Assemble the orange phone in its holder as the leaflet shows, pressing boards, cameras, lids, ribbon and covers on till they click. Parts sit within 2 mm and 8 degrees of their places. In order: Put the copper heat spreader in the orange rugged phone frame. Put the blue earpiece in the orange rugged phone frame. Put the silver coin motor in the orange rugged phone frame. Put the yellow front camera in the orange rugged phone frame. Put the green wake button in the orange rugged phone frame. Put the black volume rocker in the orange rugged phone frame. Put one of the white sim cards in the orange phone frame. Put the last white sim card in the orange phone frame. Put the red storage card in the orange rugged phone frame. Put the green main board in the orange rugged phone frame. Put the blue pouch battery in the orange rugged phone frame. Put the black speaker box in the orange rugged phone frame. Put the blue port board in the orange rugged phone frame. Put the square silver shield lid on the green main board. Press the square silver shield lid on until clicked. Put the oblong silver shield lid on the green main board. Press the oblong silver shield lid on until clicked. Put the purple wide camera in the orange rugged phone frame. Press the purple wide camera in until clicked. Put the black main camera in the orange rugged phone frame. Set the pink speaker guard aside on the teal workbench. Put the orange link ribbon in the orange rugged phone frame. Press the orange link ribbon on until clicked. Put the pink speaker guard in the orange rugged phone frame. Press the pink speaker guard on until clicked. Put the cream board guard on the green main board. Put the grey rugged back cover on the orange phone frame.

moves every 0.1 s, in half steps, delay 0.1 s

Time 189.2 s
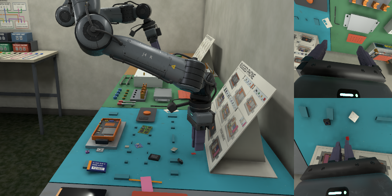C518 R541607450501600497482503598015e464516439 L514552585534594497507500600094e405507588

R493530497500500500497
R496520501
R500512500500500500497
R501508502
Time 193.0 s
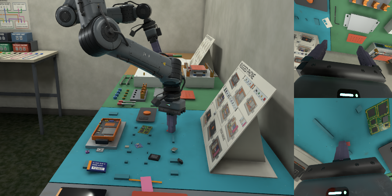C518 R522613498503600498419504558000e465518446 L514552585534594497507500600094e405507588

R469502522500514500500
R469502522500514500500
R470502524
R471502525501496502500
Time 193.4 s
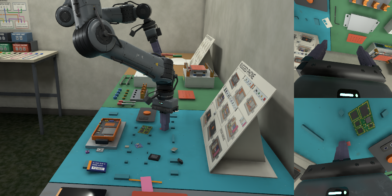C518 R517613501503600497424504565000e461519446 L514552585534594497507500600094e405507588

R474502526501482502500
R475502523500472500500
R480502520502468499500
R483502514500474500500
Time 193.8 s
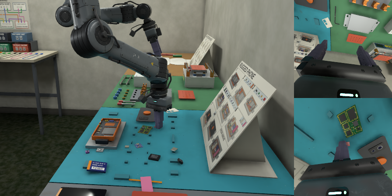C518 R511613507503600498416504553000e461518446 L514552585534594497507500600094e405507588

R489502508500482500500
R493502505500490500500
hold
hold
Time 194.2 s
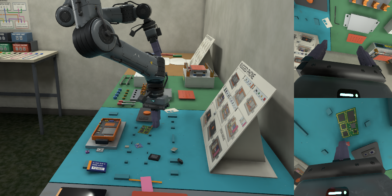C518 R509613508504600498410504543000e462518446 L514552585534594497507500600094e405507588

R494502502501494502500
R489502505501488502500
R484502509500480500500
R478502511500472500500
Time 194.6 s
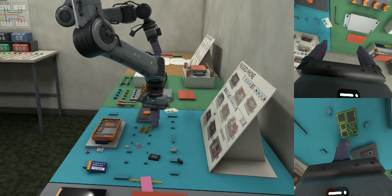C518 R507613509503600499407504537000e463518445 L514552585534594497507500600094e405507588

R472502513500468500500
R467502512501470502500
R461502508501482502500
R462502505500496500500
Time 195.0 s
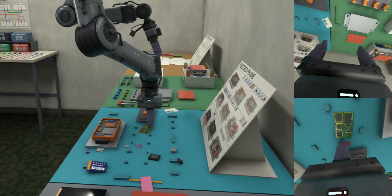C518 R501613511503600500401503516000e463517443 L514552585534594497507500600094e405507588

R462502502500512500500
R464502504500528500500
R462502505500538500500
R463502507500544500500
